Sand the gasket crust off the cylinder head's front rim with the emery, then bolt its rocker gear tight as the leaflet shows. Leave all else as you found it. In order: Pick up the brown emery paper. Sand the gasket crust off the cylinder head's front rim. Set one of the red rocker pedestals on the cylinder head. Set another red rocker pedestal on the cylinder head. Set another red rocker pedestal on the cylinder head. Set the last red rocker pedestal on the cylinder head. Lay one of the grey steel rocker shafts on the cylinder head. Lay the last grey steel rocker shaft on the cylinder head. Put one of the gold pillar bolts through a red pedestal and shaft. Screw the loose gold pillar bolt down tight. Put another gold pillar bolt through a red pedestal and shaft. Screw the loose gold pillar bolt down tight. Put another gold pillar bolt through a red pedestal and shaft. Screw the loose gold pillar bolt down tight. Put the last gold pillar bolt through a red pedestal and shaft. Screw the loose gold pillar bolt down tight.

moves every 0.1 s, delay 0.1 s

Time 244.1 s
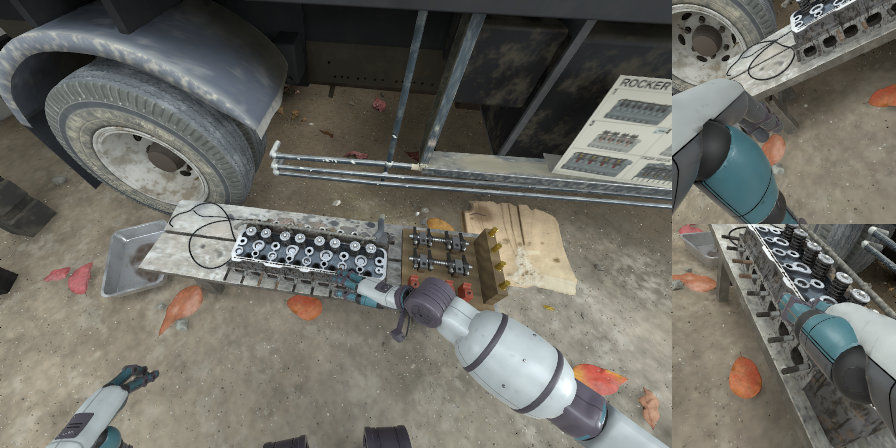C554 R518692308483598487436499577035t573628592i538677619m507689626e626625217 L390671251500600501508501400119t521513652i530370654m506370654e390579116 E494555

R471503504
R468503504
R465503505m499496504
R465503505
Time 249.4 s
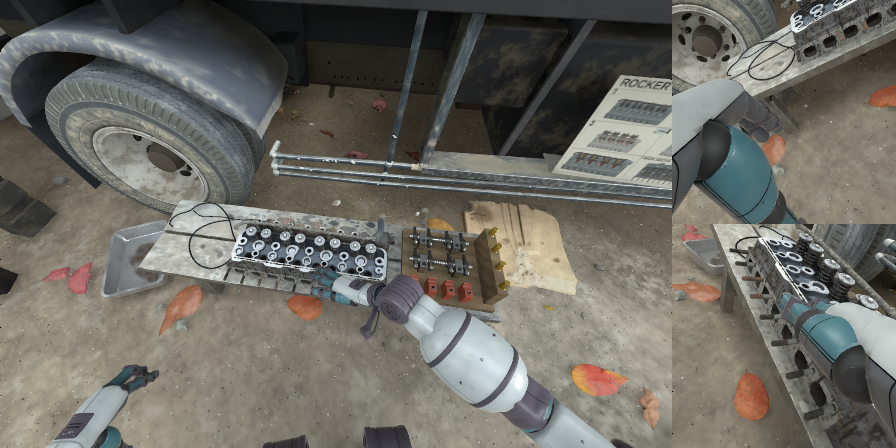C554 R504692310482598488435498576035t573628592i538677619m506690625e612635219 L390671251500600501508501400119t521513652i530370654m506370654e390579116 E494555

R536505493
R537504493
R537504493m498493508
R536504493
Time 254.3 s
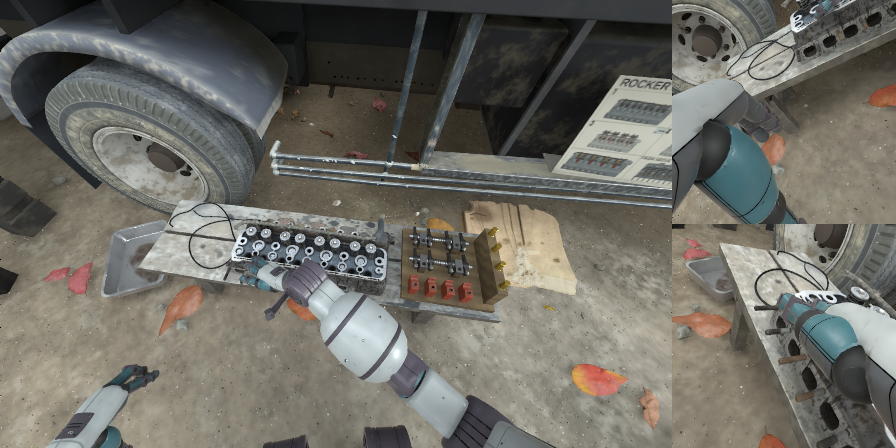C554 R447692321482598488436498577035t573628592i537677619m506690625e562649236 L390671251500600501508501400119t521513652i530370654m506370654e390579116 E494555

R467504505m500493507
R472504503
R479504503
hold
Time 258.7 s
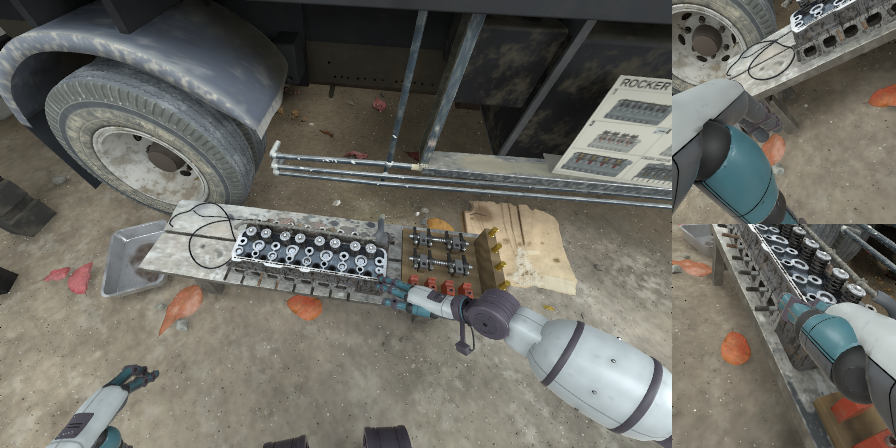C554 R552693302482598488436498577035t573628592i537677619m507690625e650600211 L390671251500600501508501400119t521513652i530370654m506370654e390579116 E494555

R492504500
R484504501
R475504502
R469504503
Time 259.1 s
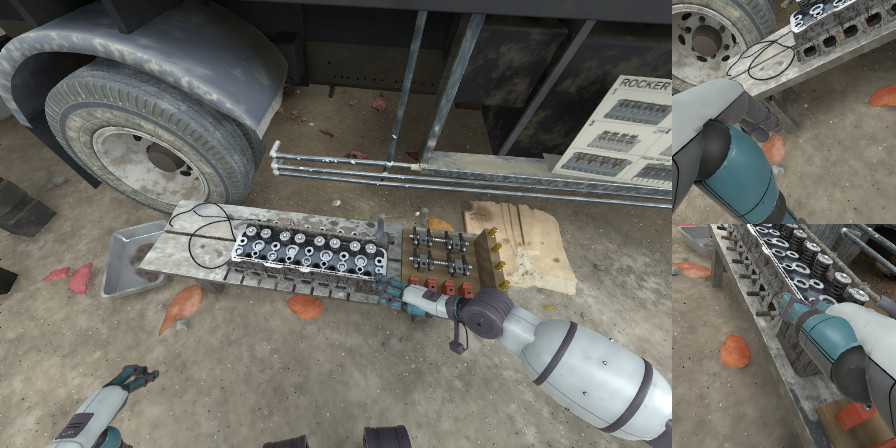C554 R547693303482598488436497577035t573628592i537677619m505690626e647603210 L390671251500600501508501400119t521513652i530370654m506370654e390579117 E494555

R466504504
R465504505
R464504505m500493507
R464504504
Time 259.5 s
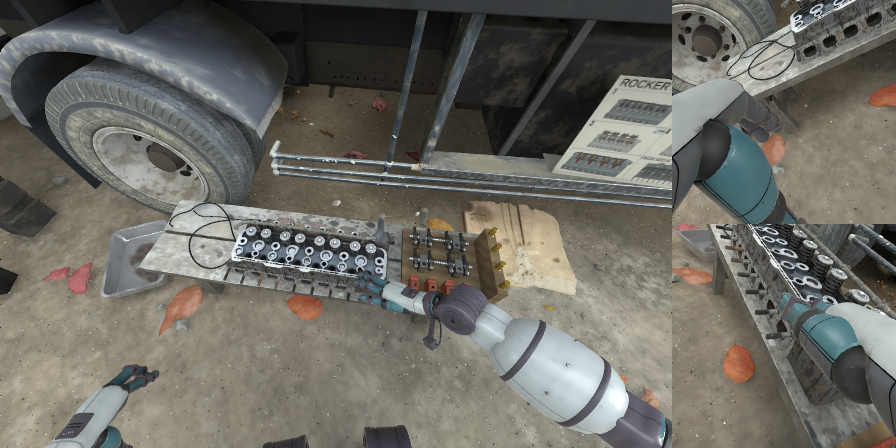C554 R533692306482598488436497577035t573628592i537677619m505690626e638614211 L390671251500600501508501400119t521513652i530370654m506370654e390579117 E494555

R464504504m501493507
R464504504
R464504505
R464504505
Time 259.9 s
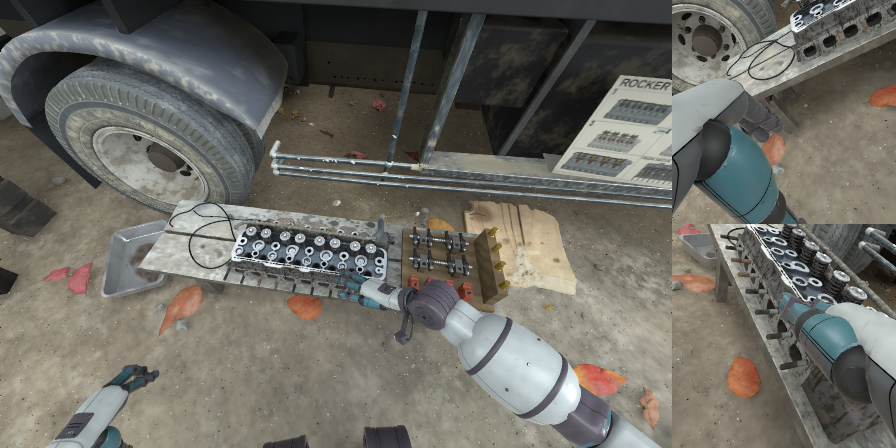C554 R519692308482598488436498577035t573628592i537677619m506689626e626624214 L390671251500600501508501400119t521513652i530370654m506370654e390579117 E494555

R464504505
R464504504
R464504504
R464504505m500494506
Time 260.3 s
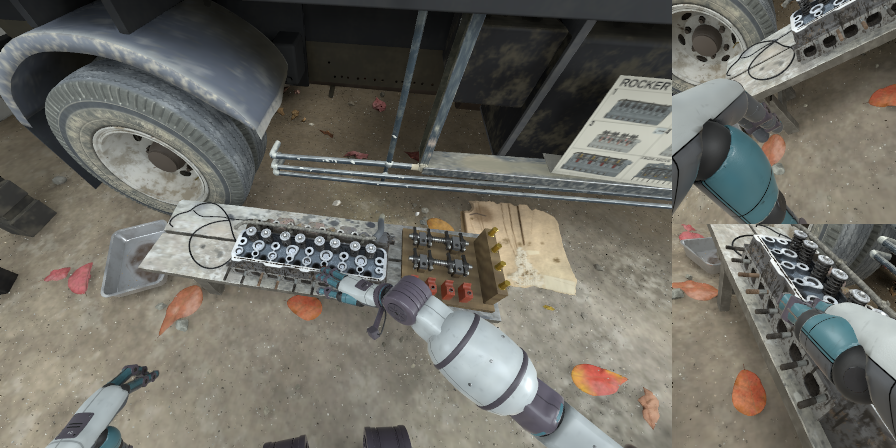C554 R504692311482598488436498577035t573628592i537677619m506689626e614633218 L390671251500600501508501400119t521513652i530370654m506370654e390579116 E494555

R464504505
R464504505
R464504504m500494507
R464504504
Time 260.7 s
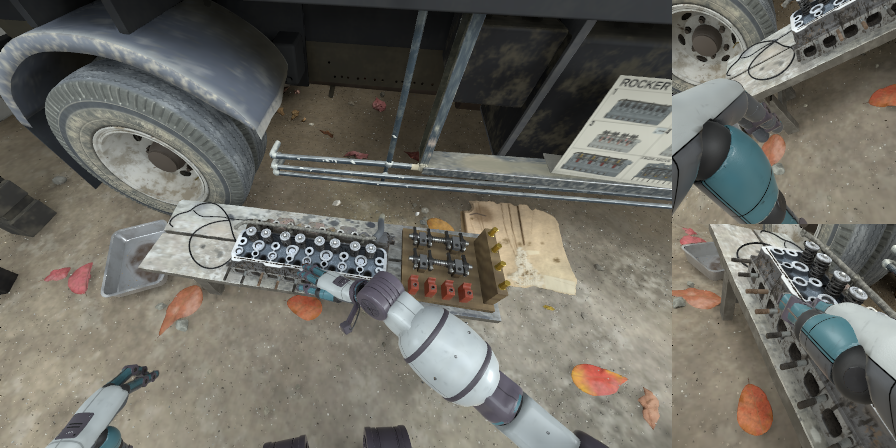C554 R489692314482598488436498577035t573628592i537677619m507689626e601640222 L390671251500600501508501400119t521513652i530370654m506370654e390579116 E494555

R464504505m499494507
R464504505
R464503505
R464504504
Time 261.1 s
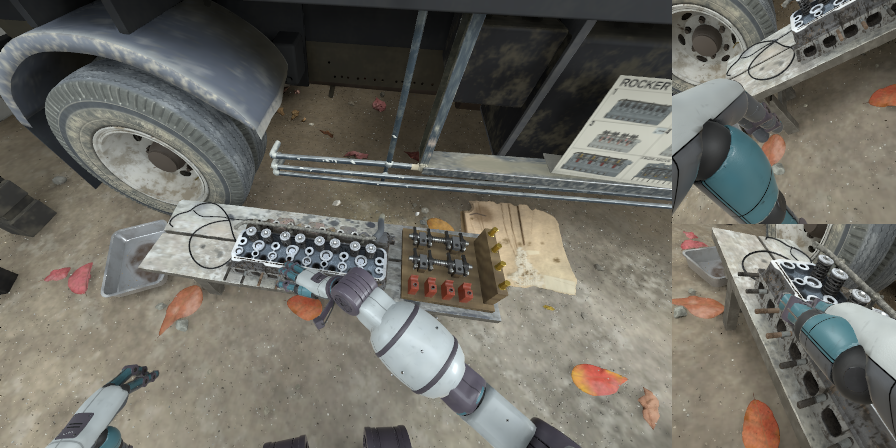C554 R475692316482598488436498577035t573628592i537677619m507689626e588644227 L390671251500600501508501400119t521513652i530370654m506370654e390579116 E494555

R464504505
R464504505
R464504505m499494506
R464504505
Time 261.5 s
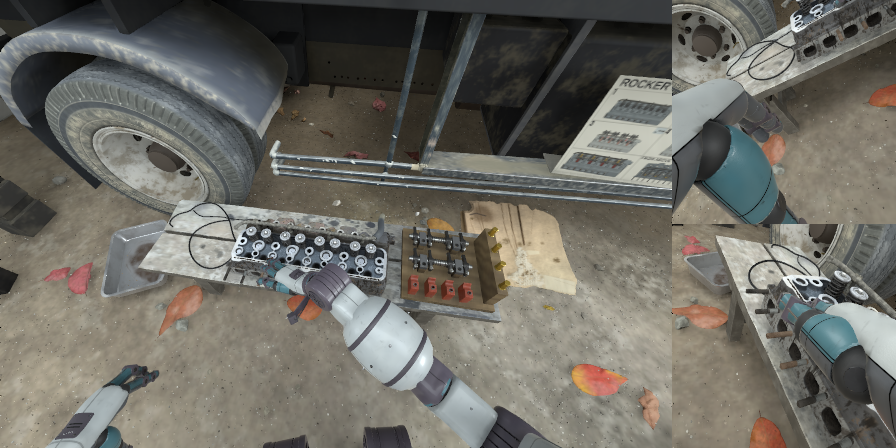C554 R460692319482598488436498577035t573628592i537677619m506689626e575647231 L390671251500600501508501400119t521513652i530370654m506370654e390579116 E494555

R464504505
R464504504
R464504504
R465504504m499495506
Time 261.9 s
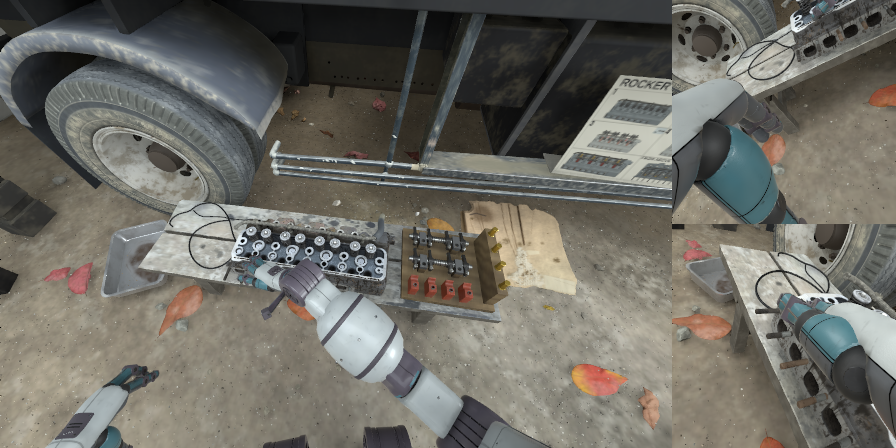C554 R445692322482598488436498577035t573628592i537677619m506689626e562649236 L390671251500600501508501400119t521513652i530370654m506370654e390579116 E494555

R467504505
R472504504
R479504503
hold
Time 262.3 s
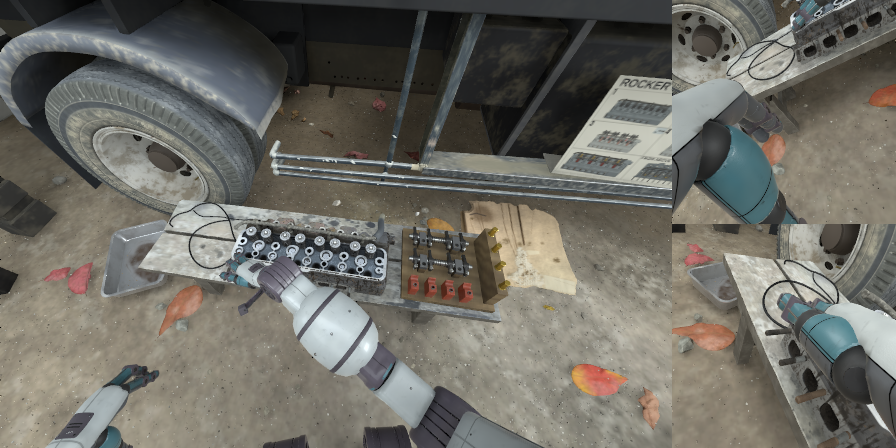C554 R433692324482598488436498577035t573628592i537677619m506690625e550648240 L390671251500600501508501400119t521513652i530370654m506370654e390579116 E494555

R503504498m500494507
R515504496m500494507
R525504495
R531504495m498494506
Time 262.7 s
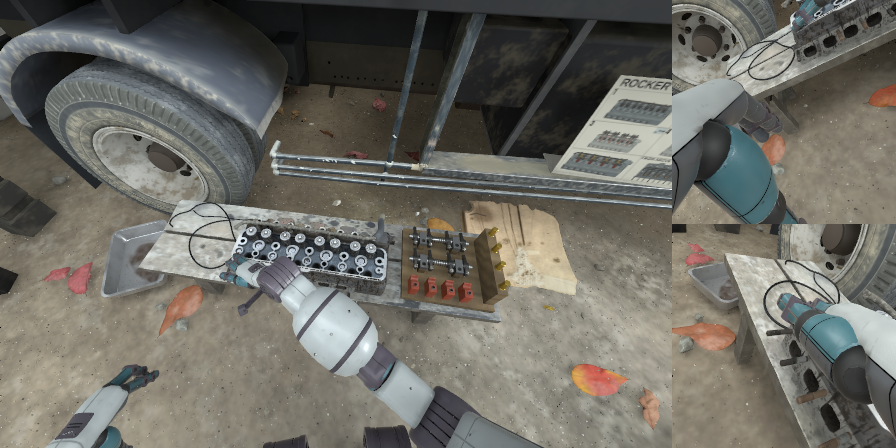C554 R435692323483598488436498577035t573628592i537677619m508690625e550648240 L390671251500600501508501400119t521513652i530370654m506370654e390579116 E494555

R535504494m498493507
R536504493m497495506
R537504493m497494507
R537504494
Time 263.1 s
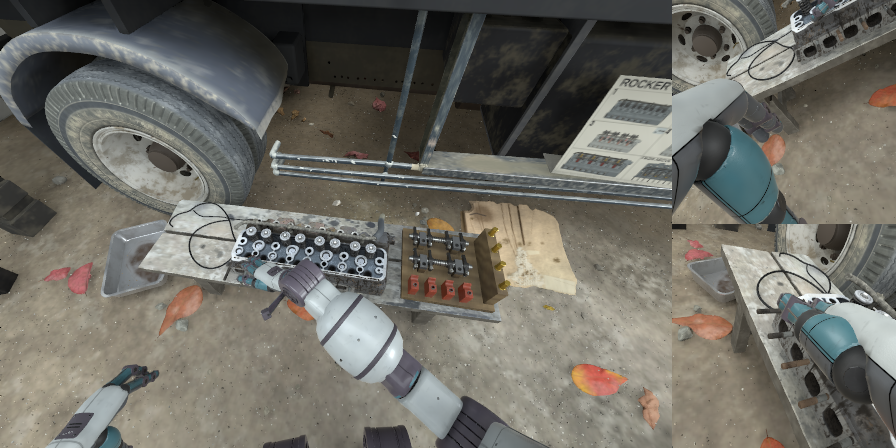C554 R449692321482598488436498576035t573628592i537677619m508690626e562649235 L390671251500600501508501400119t521513652i530370654m506370654e390579116 E494555

R536504493m497495505
R536505494m496495505
R537504493
R537504493m496493507
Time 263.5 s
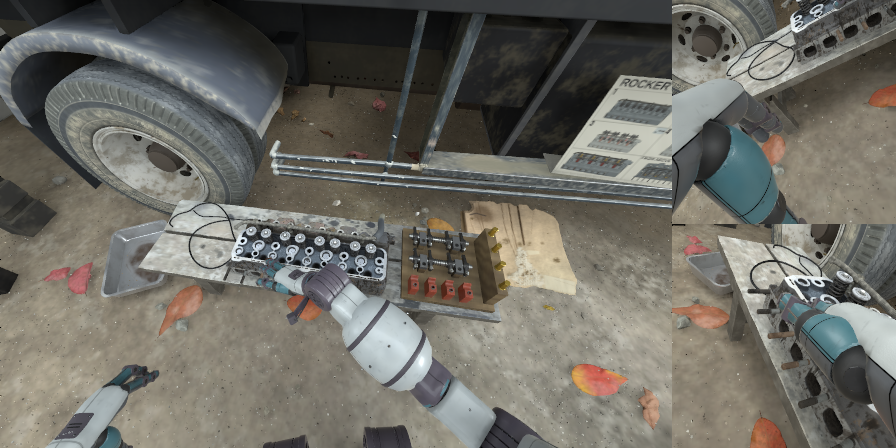C554 R464692318482598488436498576036t573628592i537677619m507691624e574648231 L390671251500600501508501400119t521513652i530370654m506370654e390579116 E494555

R537504493
R537504494
R537504494
R536504493
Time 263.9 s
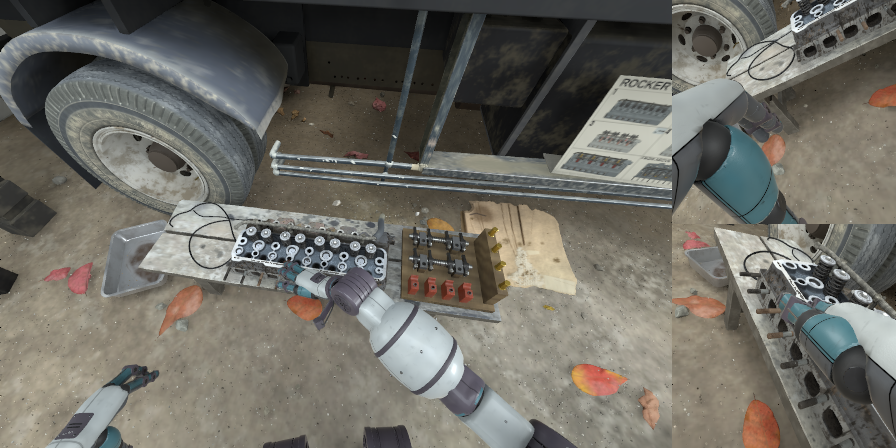C554 R478692316482598488435498576035t573628592i537677619m506690625e587645226 L390671251500600501508501400119t521513652i530370654m506370654e390579116 E494555

R537504493
R537504493m497493507
R537504493
R536504493
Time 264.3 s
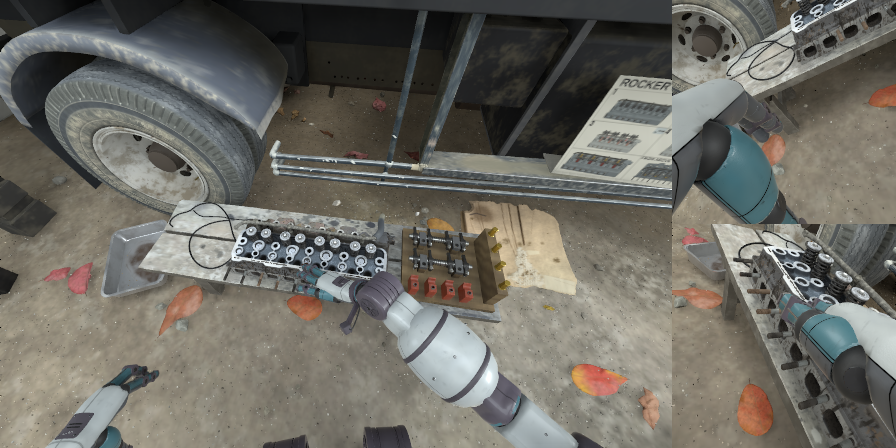C554 R493692313482598488436498576035t573628592i537677619m506689626e600640221 L390671251500600501508501400119t521513652i530370654m506370654e390579116 E494555

R536505493m498493508
R537504494
R537504493
R537504493
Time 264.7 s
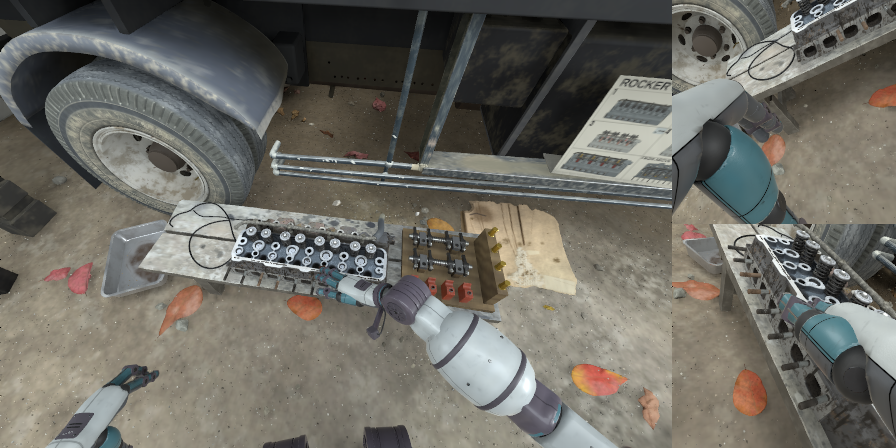C554 R507692310482598488435498576035t573628592i537677619m506690626e613634217 L390671251500600501508501400119t521513652i530370654m506370654e390579116 E494555

R537505493
R537504493
R537504493
R536504493
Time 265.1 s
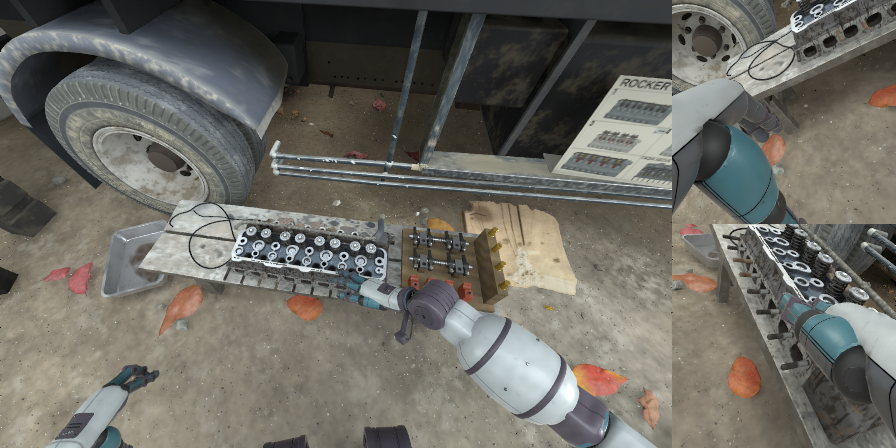C554 R522692307482598488436498576035t573628592i537677619m507690626e626625214 L390671251500600501508501400119t521513652i530370654m506370654e390579116 E494555

R537504493
R537504493
R537504493m497493508
R536505493
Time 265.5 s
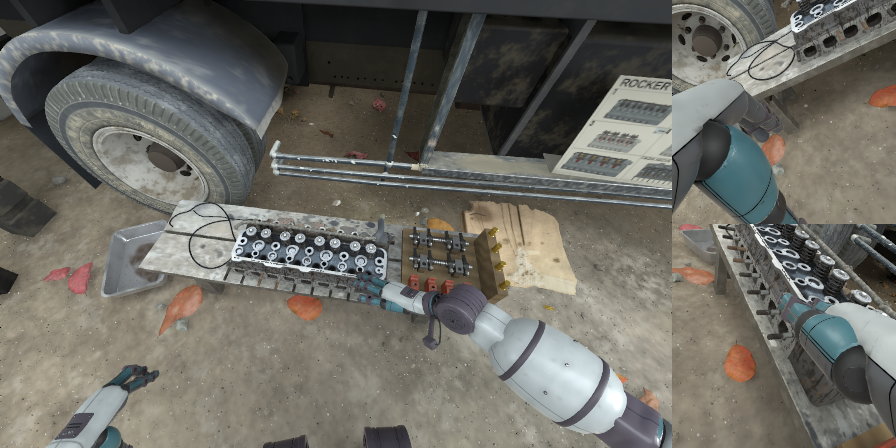C554 R537692305482598488436498576035t573628592i537677619m507690626e637615211 L390671251500600501508501400119t521513652i530370654m506370654e390579116 E494555

R534505493
R529504495m496493507
R523504495
R515504496
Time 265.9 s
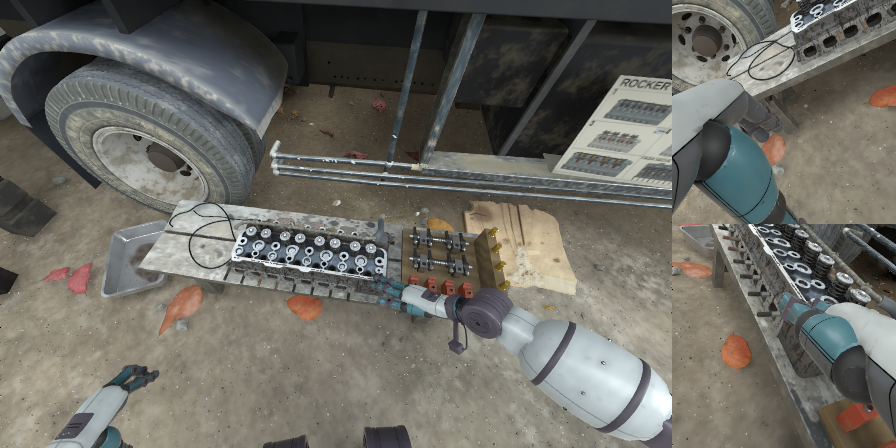C554 R549693303482598488436498577035t573628592i537677619m506690625e647604210 L390671251500600501508501400119t521513652i530370654m506370654e390579116 E494555

Rm497492508
hold
hold
R498504499
R492504500
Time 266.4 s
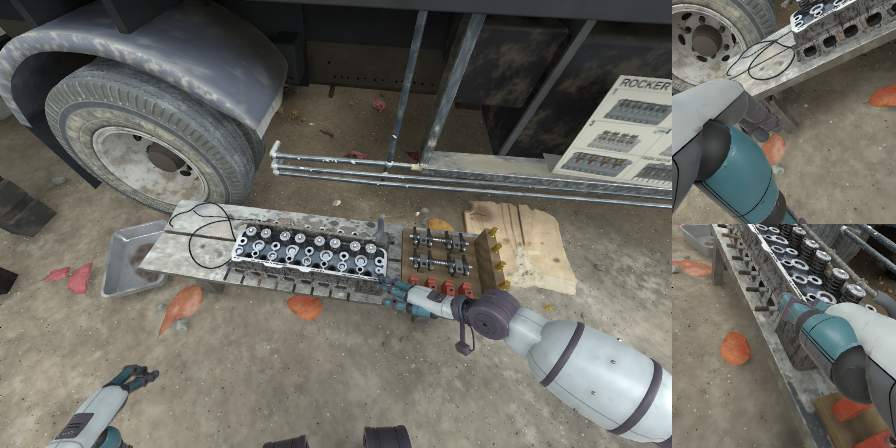C554 R552693302482598488436498577035t573628592i537677619m506690625e649600210 L390671251500600501508501400119t521513652i530370654m506370654e390579116 E494555

R484504502m498492509
R475504503
R469504503
R466504504m500492508
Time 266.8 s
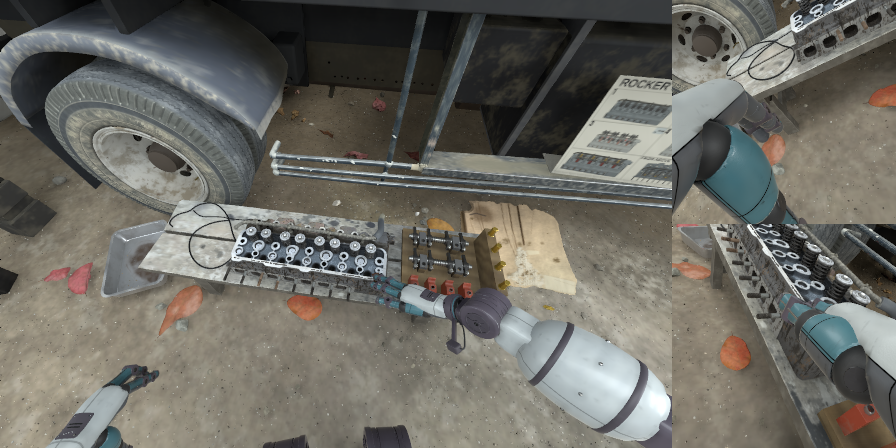C554 R546692303482598488436497577035t573628592i537677619m504689626e645606210 L390671251500600501508501400119t521513652i530370654m506370654e390579117 E494555

R465504505m501492508
R464504505
R464504504m501493507
R464504504m501494507
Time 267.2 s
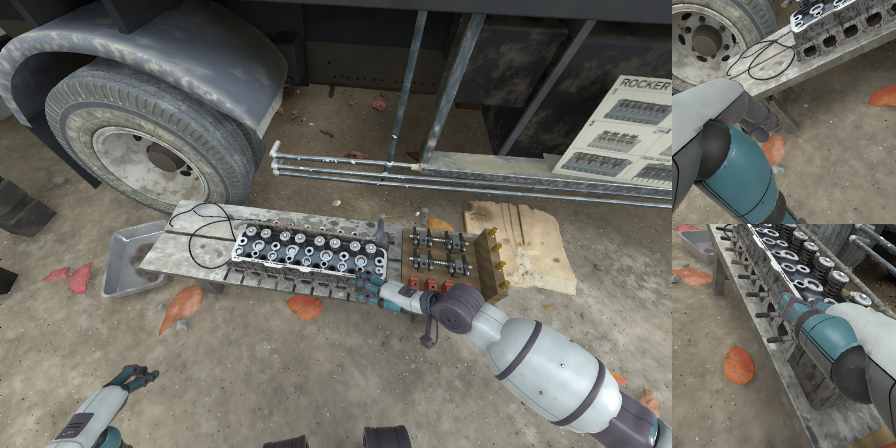C554 R531692306482598488436497577035t573628592i537677619m505689627e635617211 L390671251500600501508501400119t521513652i530370654m506370654e390579117 E494555

R464504504
R464504505
R464503505
R464504505m499494507
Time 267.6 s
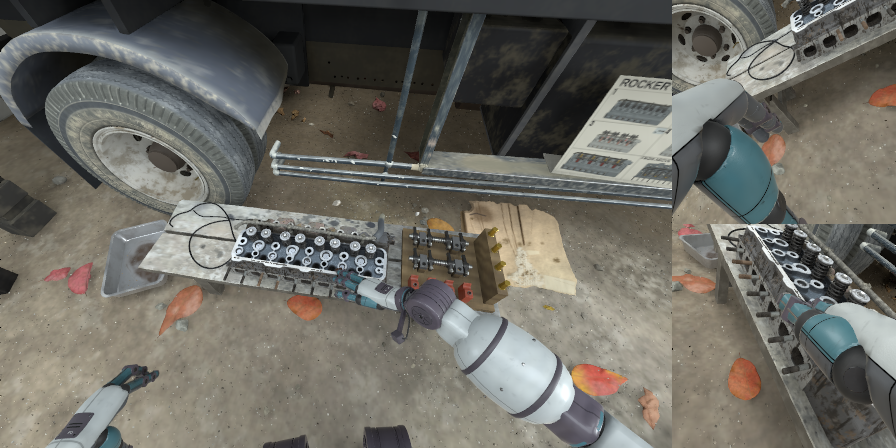C554 R517692309482598488436498577035t573628592i537677619m507689626e623627214 L390671251500600501508501400119t521513652i530370654m506370654e390579116 E494555

R464504505m499494506
R464504504
R464504504
R464504505
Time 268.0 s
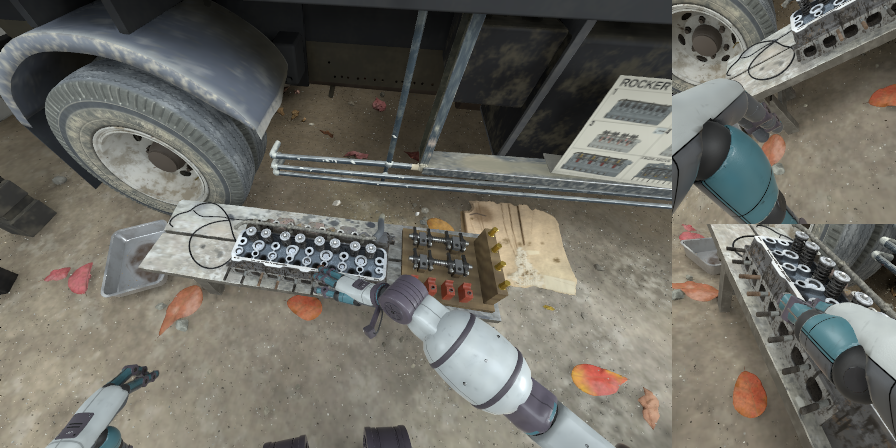C554 R502692311482598488436498577035t573628592i537677619m506689626e610635218 L390671251500600501508501400119t521513652i530370654m506370654e390579116 E494555

R464504505
R464504505
R463504504
R463504505
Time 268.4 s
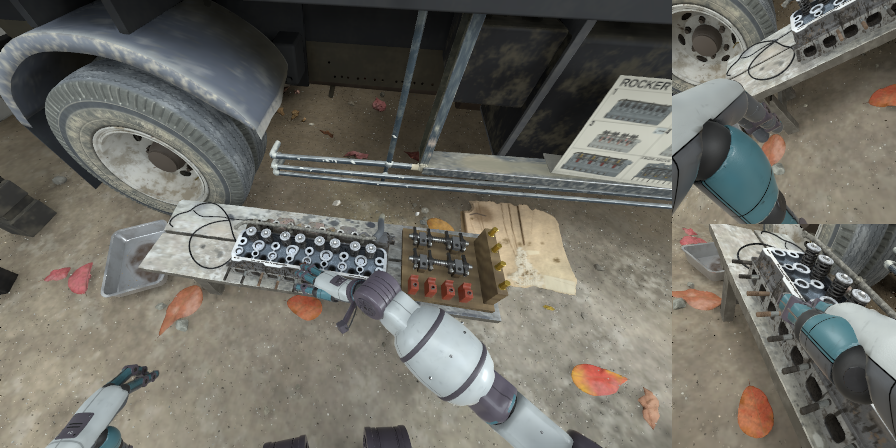C554 R488692314482598488436498577035t573628592i537677619m506689626e598641223 L390671251500600501508501400119t521513652i530370654m506370654e390579116 E494555

R464504505
R465504505
R464504505
R464504504m499494506
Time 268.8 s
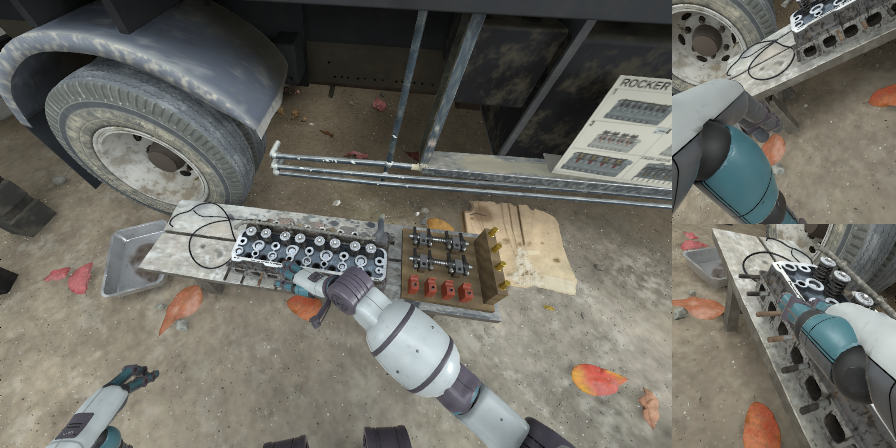C554 R473692317482598488436498577035t573628592i537677619m506689626e584645227 L390671251500600501508501400119t521513652i530370654m506370654e390579116 E494555

R464504505
R464504505
R464504505
R464504504m500494507
